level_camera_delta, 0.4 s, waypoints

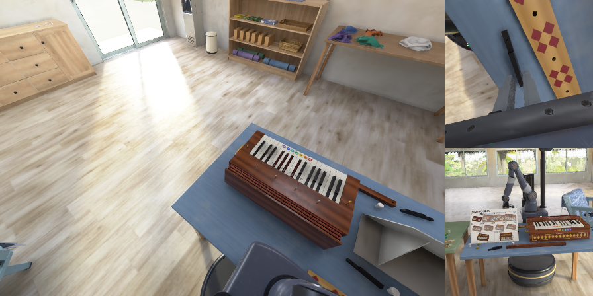R 458 697 -179, 0 100 0, 73 0 69, 15. Base. Camera 775, 0 78 63, 100 0 0

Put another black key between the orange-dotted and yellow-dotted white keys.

R497524496500500500512 B500500500
